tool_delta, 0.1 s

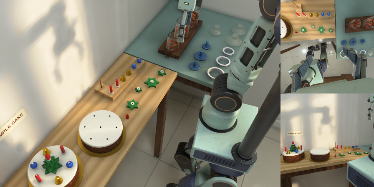R 186 685 942, 0 100 0, 32 0 95, 119. Camera 1018, 1 75 66, 100 -1 0

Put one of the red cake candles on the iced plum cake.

R530480518500500503460
